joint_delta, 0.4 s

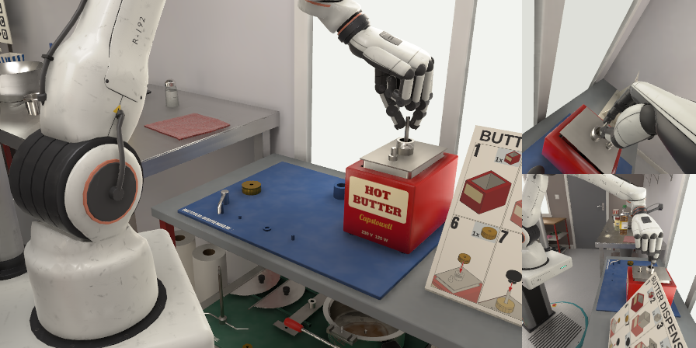R joints -33 24 91 -70 75 87, 675 219 246, 15 -2 -99, 63 -76 12, 0, tips 22 53 177, 24 80 179, 9 64 89, -14 61 79, -31 59 72. Torso joints 508. Base. Camera 69 -598 552, 32 86 -39, 93 -35 -3

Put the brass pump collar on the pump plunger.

R500500500500500500507t500493500i499507500m500497509r500497508l501497506 B500500500
